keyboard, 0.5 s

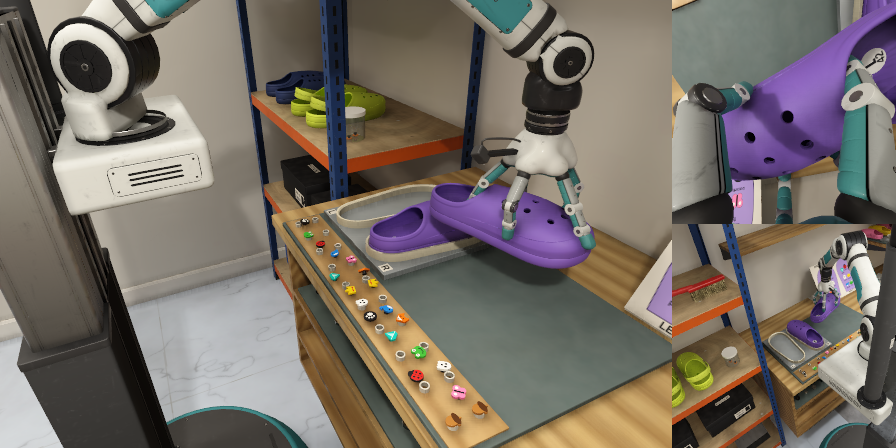R 302 376 666, -1 100 0, 72 0 70, 110, tips 0 -66 147, 90 -29 144, 37 50 147, -35 50 147, -106 -34 135. Base. Camera 541, -2 49 87, 100 5 0

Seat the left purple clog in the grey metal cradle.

> a47 r11 w105 q21 x15
